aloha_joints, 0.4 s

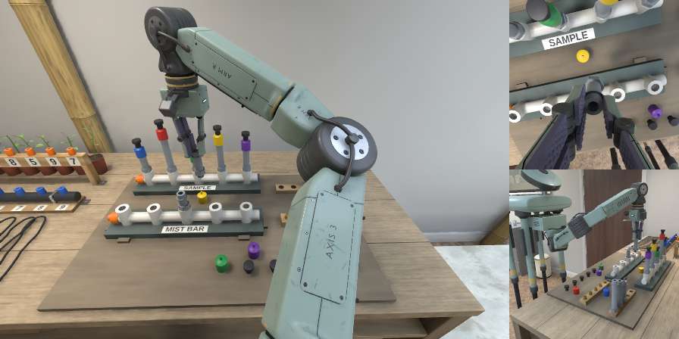R joints 28 113 -66 82 -69 115 -105, 702 149 228, 0 -1 -100, -19 -98 1, 18. Torso joints 602. Base. Head 0 35. Camera 244 0 489, 82 0 -58, 0 -100 0
[0.487, 1.965, -1.161, 1.437, -1.202, 2.006, -1.832, 0.15, 0.602, 0.000, 0.000, 0.000, 0.003, 0.618]

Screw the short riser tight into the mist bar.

[0.213, 1.969, -1.175, 1.368, -1.225, 2.012, -2.142, 0.13, 0.602, 0.000, 0.000, 0.000, 0.004, 0.616]
